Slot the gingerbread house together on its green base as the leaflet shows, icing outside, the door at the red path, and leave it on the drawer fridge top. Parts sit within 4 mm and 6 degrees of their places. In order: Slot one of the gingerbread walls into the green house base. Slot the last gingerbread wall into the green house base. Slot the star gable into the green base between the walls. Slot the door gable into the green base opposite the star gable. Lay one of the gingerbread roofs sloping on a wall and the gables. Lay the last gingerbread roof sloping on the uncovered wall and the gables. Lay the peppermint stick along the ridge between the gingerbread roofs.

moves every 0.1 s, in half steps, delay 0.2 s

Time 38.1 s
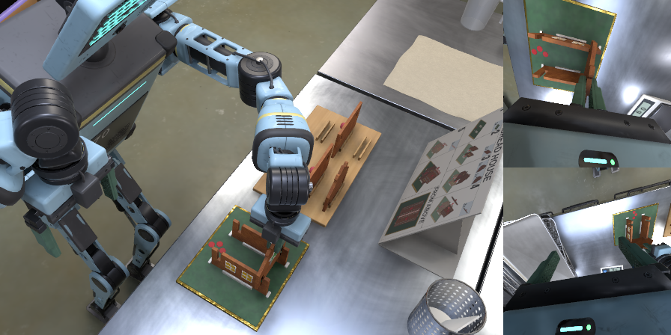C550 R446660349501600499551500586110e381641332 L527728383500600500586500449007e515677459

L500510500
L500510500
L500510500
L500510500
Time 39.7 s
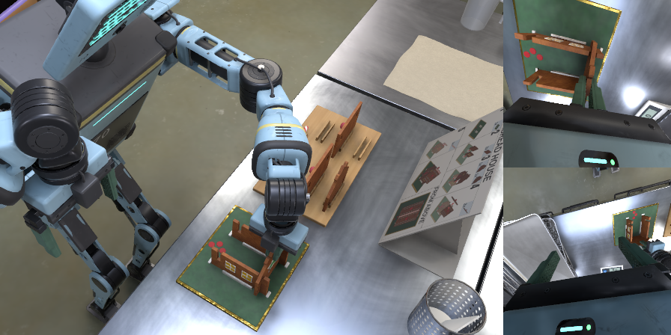C550 R446660349501600499551500586110e381641332 L527737383500600500586500449007e516682459

L500504500
L500504500500498500500
hold
hold
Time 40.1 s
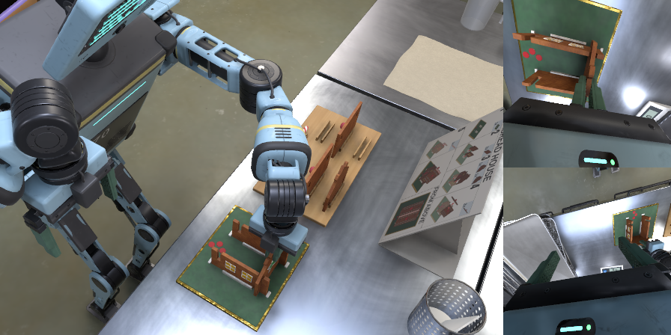C550 R446660349501600499551500586110e381641332 L527737383500600500586500449007e516682460

R502502500 L500500500
hold
hold
hold
L500500500500500500530
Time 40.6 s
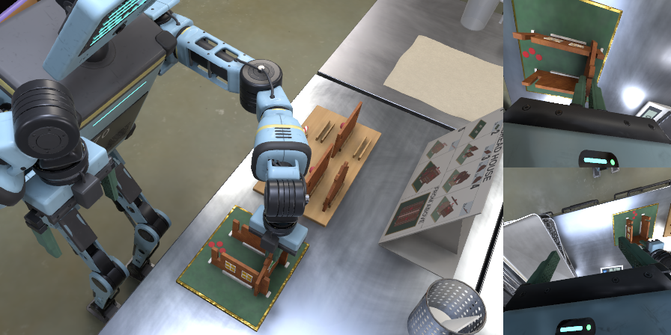C550 R447660349501600499551500586110e381641332 L527737383500600500586500449007e516682460

hold
hold
hold
hold
hold
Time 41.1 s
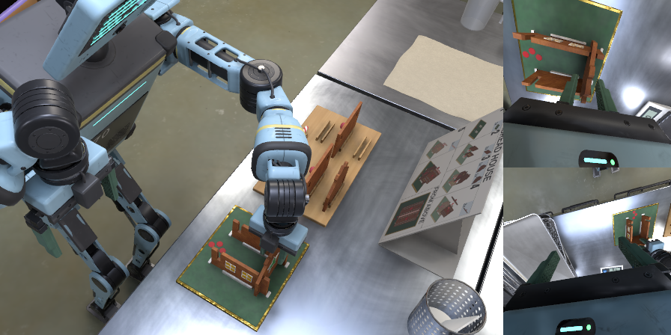C550 R447660349501600499551500586110e381641332 L527737383500600500586500449038e516682460

L500482500
L502460504
L511436515
L524426532
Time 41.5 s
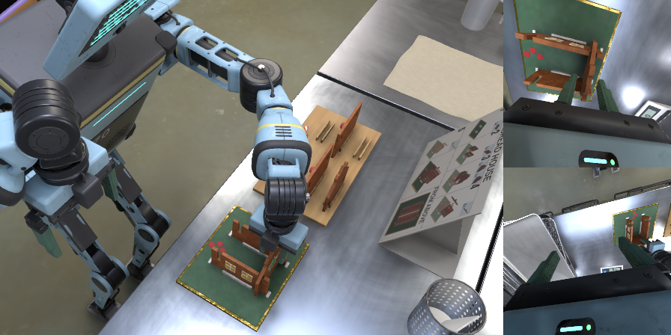C550 R447660349501600499551500586110e381641332 L527733384500600500586500449037e516680460

L542444555
L558474576e543484569
L564492586e544492579
L564492588e538494583
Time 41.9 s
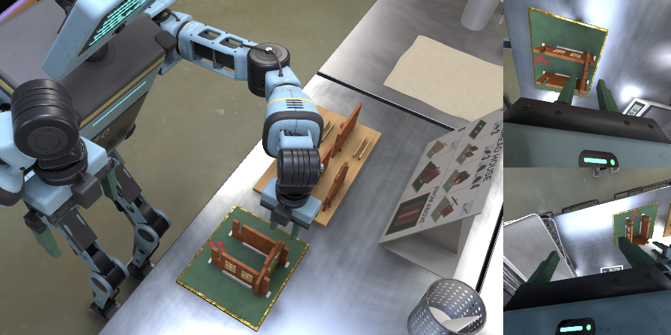C550 R446660349501600499551500586110e381641332 L533722392500600500586500449037e520675466

L562494586e532496578
L562494586e526498578
L562496584e519500575
L564492584
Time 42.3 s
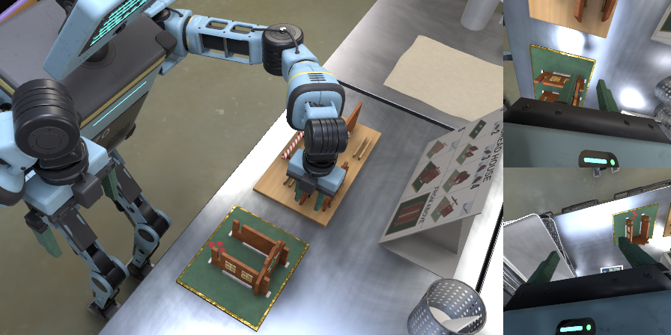C550 R446660349501600499551500586110e381642332 L549720413500600500586500449037e530674488

L564496586
L562496586
L562496584
L558500578500500498500e504498554
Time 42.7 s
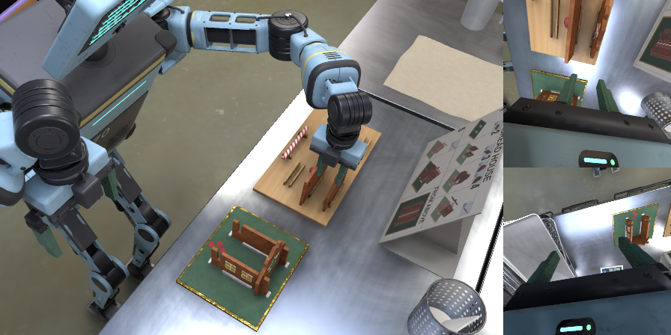C550 R447660349501600499551500586110e381641332 L561719430500600500586500449037e532674499

L538516551
L518528525
L504524506
hold
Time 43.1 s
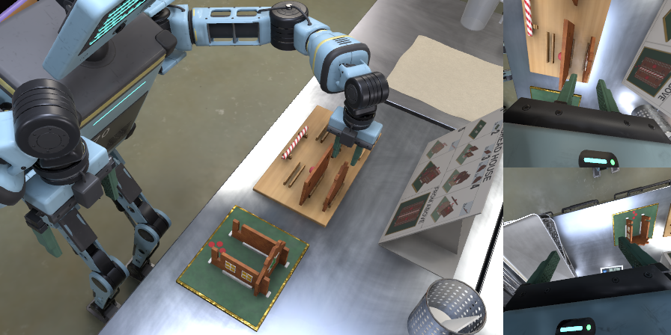C550 R446660349501600499551500586110e381641332 L571722444501600500586499449037e533676510

hold
hold
L502514500500502502500
R500500500 L502528500
L502536500
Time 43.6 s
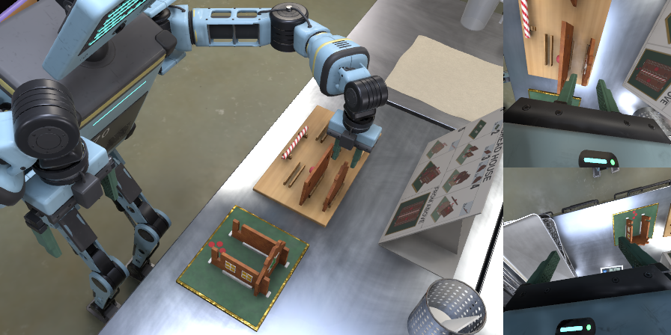C550 R446660349501600499551500586110e381641332 L571723444501600500586499449037e533676511

L500536502
L500534502
L500532500
L500528498
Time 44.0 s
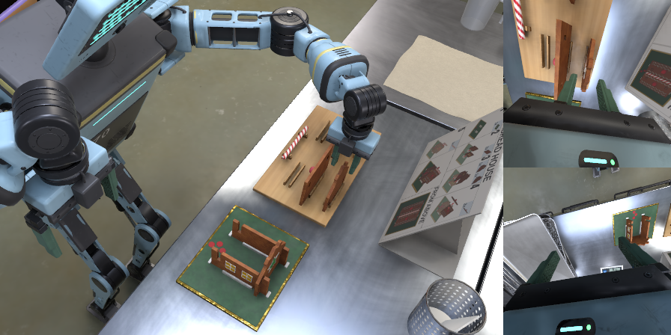C550 R446660349501600499551500586110e381641332 L571731444500600500586500448037e533680511

L500524500
L500514500
L500504500
hold
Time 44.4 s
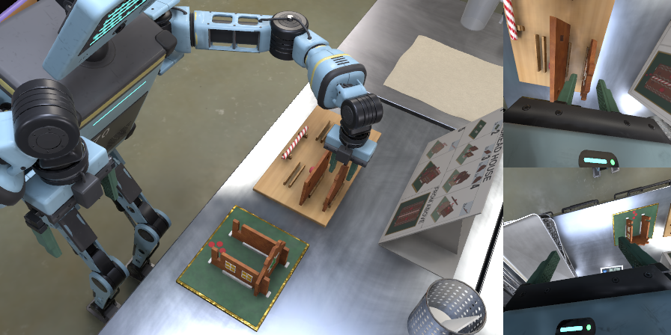C550 R446660349501600499551500586110e381641332 L571736444500600500586500448037e534683511

L500500500500500500470
hold
hold
hold
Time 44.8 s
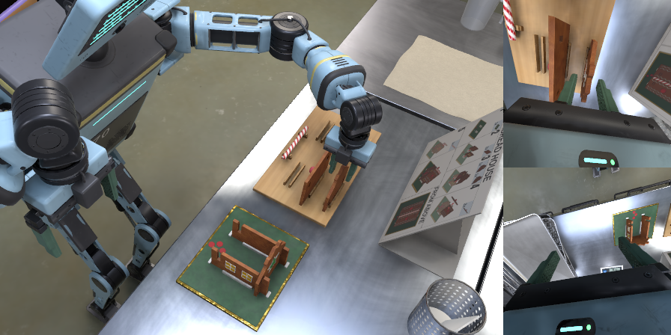C550 R446660349501600499551500586110e381641332 L571737444500600500586500448029e534683511

hold
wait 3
L500488500
L500472500
L500454500e500472498
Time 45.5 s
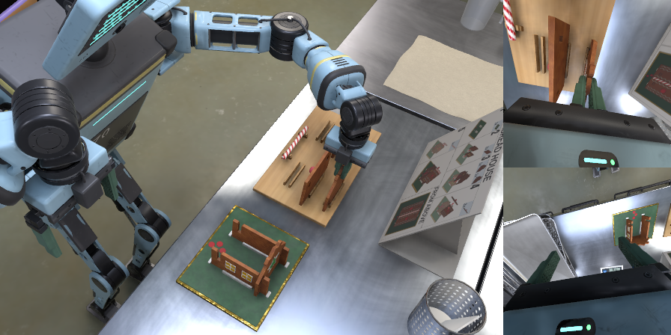C550 R446660349501600499551500586110e381641332 L571737444500600500586500448007e534683511

L500440500
L496418496
L489402491
L466410476
